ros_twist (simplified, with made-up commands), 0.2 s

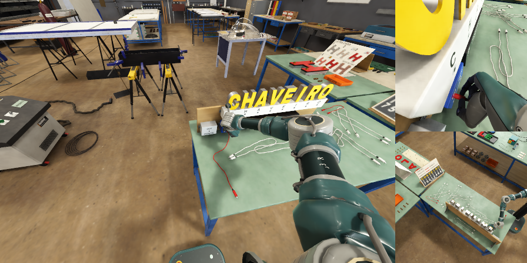R 684 -325 48, 49 24 -84, -4 -96 -29, 0, tips 14 36 106, 18 57 109, 7 45 63, -10 43 56, -22 42 51. Base. Head -11 46. Camera 133 -21 666, 68 -14 -72, -20 -98 0

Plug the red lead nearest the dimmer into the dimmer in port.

twist: {linear: {x: -0.005, y: 0.000, z: 0.002}, angular: {x: 0.00, y: 0.00, z: 0.00}}
gripper: {position: 0.000}
thumb: {thumb_x: -0.014, thumb_y: -0.062, thumb_z: 0.030}
index: {index_x: -0.012, index_y: 0.065, index_z: 0.040}
middle: {middle_x: 0.000, middle_y: 0.000, middle_z: 0.000}
ring: {ring_x: 0.000, ring_y: 0.000, ring_z: 0.000}
little: {little_x: 0.000, little_y: 0.000, little_z: 0.000}
cmd_vel: {linear: {x: 0.000, y: 0.000}, angular: {z: 0.00}}
head: {pan: 0.00, tilt: 0.00}
